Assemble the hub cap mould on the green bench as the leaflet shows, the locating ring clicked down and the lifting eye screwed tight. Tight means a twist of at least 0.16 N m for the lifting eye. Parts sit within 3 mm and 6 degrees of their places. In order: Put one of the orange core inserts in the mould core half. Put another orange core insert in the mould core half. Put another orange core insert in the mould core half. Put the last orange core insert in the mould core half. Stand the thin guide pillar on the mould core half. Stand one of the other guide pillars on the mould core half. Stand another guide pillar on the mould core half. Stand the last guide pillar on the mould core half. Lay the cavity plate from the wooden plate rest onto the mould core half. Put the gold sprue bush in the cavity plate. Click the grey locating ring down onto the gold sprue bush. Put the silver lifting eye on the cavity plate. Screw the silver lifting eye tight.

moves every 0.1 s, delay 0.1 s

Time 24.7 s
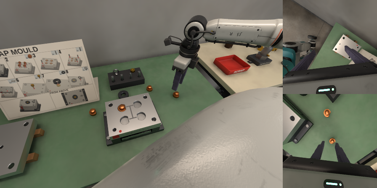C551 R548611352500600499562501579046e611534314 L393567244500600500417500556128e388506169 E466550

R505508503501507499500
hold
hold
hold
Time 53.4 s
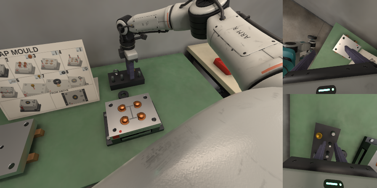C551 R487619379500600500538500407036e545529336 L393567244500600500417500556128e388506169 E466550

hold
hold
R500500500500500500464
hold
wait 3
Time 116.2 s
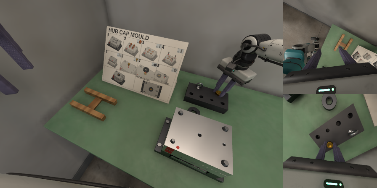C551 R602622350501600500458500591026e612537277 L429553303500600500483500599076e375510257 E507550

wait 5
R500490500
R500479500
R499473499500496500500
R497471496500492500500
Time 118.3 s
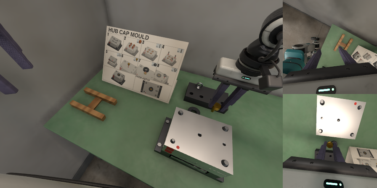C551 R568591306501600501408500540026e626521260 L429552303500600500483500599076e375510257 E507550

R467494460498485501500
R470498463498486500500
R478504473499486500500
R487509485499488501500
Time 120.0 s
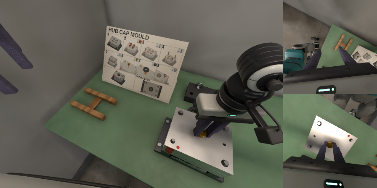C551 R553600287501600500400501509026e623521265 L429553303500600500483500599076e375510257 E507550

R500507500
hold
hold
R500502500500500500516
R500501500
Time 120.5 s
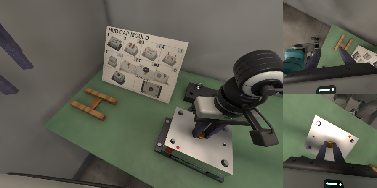C551 R553602287500600500400500509026e623523265 L429553303500600500483500599076e375510257 E507550

hold
R500500500
L500500500
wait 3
R500490500500501500540
R501481502500503500540
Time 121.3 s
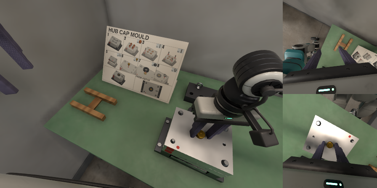C551 R552602287500600500400500509042e623523265 L429553303500600500483500599076e375510257 E507550

R504478513500509500540
R509480525500514500540
R513492535500514500533
R516506542500512500500e497503505
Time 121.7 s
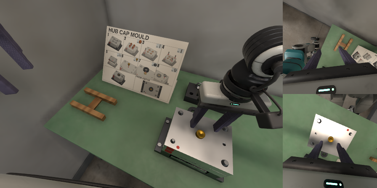C551 R554593293500600500402500521072e623520264 L429553303500600500483500599076e375510257 E507550

R516516543500510500500e494505509
R515519542500509500500
R515524540501509500500
R514528538501510500500
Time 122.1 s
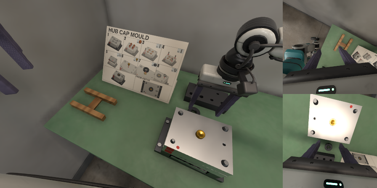C551 R561598311500600499407500537082e621522267 L429553303500600500483500599076e375510257 E507550

R512532532501511500500
R508534525501512500500
R505529515501510499500
R502522506501507499500
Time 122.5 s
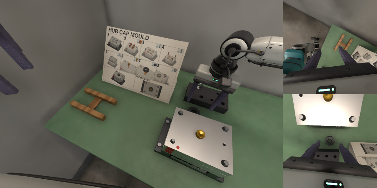C551 R566612325499600499415500552083e617529273 L429553303500600500483500599076e374510257 E507550

R500512502
hold
hold
hold
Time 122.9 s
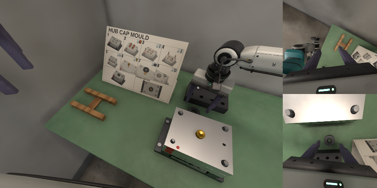C551 R567618327500600499418501558083e616532274 L429553303500600500483500599076e375510257 E507550

hold
R501509499501500500500
R501519498
R501524497e499507501
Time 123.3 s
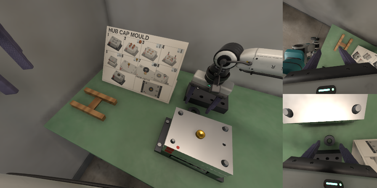C551 R567620327500600500418500557083e616532274 L429553303500600500483500599076e375510257 E507550

R500523499
R500519500
R500516500
R500509500
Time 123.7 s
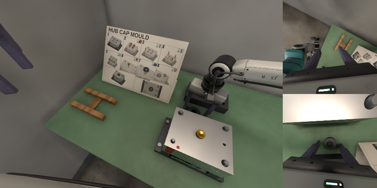C551 R567629326500600500418500558083e615536275 L429553303500600500483500599076e375510257 E507550

R500503500
hold
hold
R500500500500500501460
R500500500500500501460
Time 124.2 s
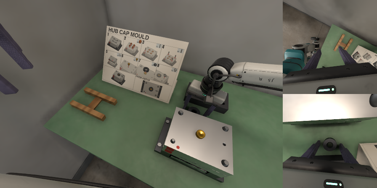C551 R567631326500600500418500557083e615537275 L429553303500600500483500599076e375510257 E507550

R500500500500500500460
R500500500500500500460
R500500500500500500460
R500500500500500500490
R499500500500500500490
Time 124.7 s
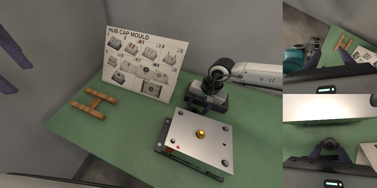C551 R567631326500600500418499558057e615537275 L429553303500600500483500599076e375510257 E507550

R499500500500500500490
hold
R500500500
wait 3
R500488500500499500500
R500474499500496500500
R499460497500493500500
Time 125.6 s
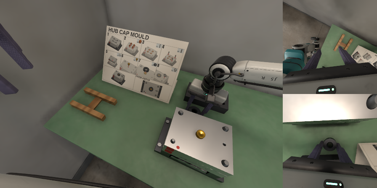C551 R567628326499600501417499556057e616536274 L429553303500600500483500599076e374510257 E507550

R497453492500491500500
R495451487500489499500
R493453481500488499500e506476490
R490459473500487500500
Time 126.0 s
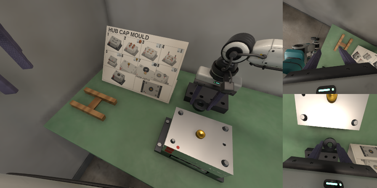C551 R565608322500600501410500543057e619528271 L429553303500600500483500599076e375510257 E507550

R487466466500486500500
R485475459499486500500
R483484455499487500500
R482493455499489500500
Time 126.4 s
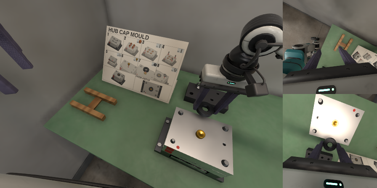C551 R560594306500600502403500523057e622521265 L429553303500600500483500599076e375510257 E507550

R483499456499490500500e502495496
R487501466499492500500e501496498
R491502477499495500500e500498500
R495502488
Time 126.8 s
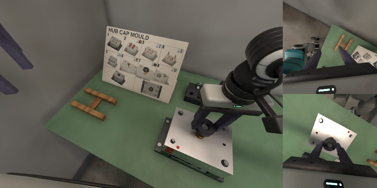C551 R554594289500600502400500510057e624519263 L429553303500600500483500599076e375510257 E507550

hold
hold
hold
hold
R499504500
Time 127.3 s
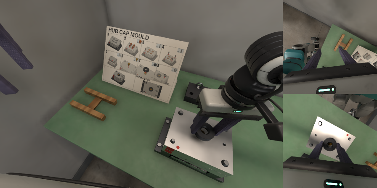C551 R553594287500600501400500509057e624519263 L429553303500600500483500599076e375510257 E507550

R499509500
R499510500
R500508500
R500509499
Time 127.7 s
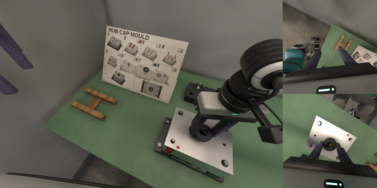C551 R552598287500600501400500509057e623521264 L429553303500600500483500599076e375510257 E507550

R500510499
R500506500
hold
hold
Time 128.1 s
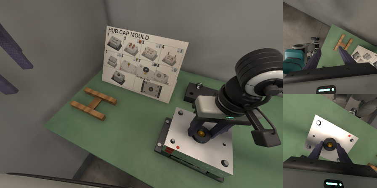C551 R553601288500600501400500509057e623522265 L429553303500600500483500599076e375510257 E507550

R499505499
R499508499
R499511499
R500513499
R499512499
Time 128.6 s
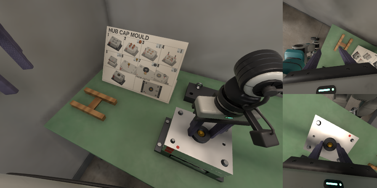C551 R553602288501600502400500509057e623523265 L429553303500600500483500599076e375510257 E507550

hold
hold
R499506499
R499502498
R499499499
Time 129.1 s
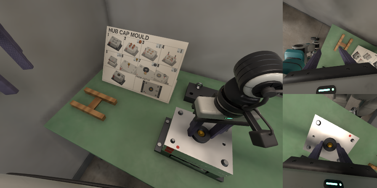C551 R553602288500600502400500510057e623523265 L429553303500600500483500599076e375510257 E507550

R499496499
R499495499
hold
hold
R499497499499500500516
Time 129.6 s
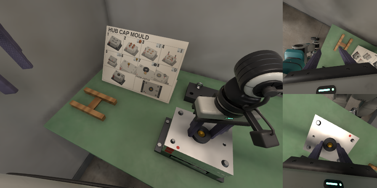C551 R553602287500600501400500509057e623523264 L429552303500600500483500599076e374510256 E507550

R499499499
hold
hold
hold
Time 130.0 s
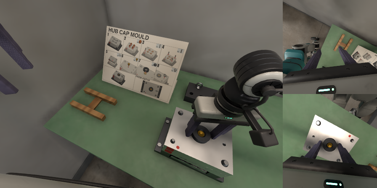C551 R552602287500600500400500509073e623523265 L429553303500600500483500599076e375510257 E507550

hold
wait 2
R500491500500500500485
R501482503500501500500e501489496
R506482515500503500500e501490496
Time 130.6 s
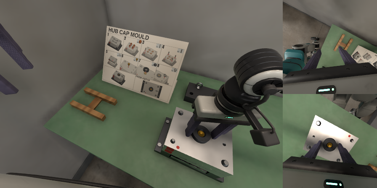C551 R552600287500600500400500509073e623522265 L429553303500600500483500599076e375510257 E507550

R511487528500506500500e501496498
R515495539500506500500e499500502
R517503544500505500500e496503506
R517508546500505500500
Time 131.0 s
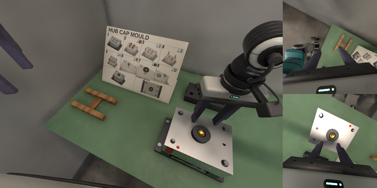C551 R557594299500600500401500516058e623520264 L429553303500600500483500599076e375510257 E507550

R517509546500506500500
R517509546501506500500
R517509546501506500500
R517509547501505499500
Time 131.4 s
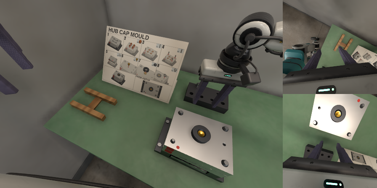C551 R564598319499600499403500525058e620523269 L429553303500600500483500599076e375510257 E507550

R517509547501505499500e483504517
R517509547501506500500e480505519
R517509547501506500500e477508520
R517509545502505499500
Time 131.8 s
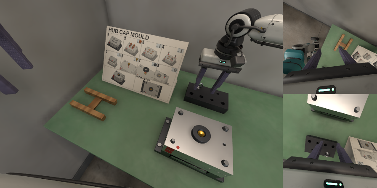C551 R572601340499600499406500533058e612526277 L429553303500600500483500599076e375510257 E507550

R515508542502505499500
R512506533501504500500
R508504522501503500500
R504503511
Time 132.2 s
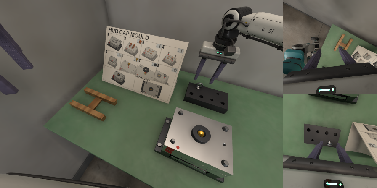C551 R578605357499600499408499540058e600530286 L429553303500600500483500599076e375510257 E507550

R501501504
hold
hold
hold
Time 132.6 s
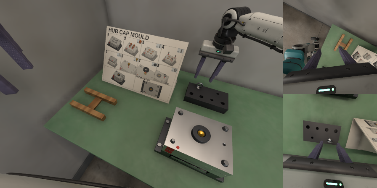C551 R579605360499600500409499541058e597531287 L429553303500600500483500599076e375510257 E507550

R500510501
R500520502500500499500
R500524501
R500522501
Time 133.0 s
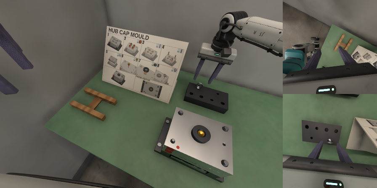C551 R579610360500600500409500541058e596533288 L429553303500600500483500599076e375510257 E507550

R501520500
R500516500
R500510500
hold
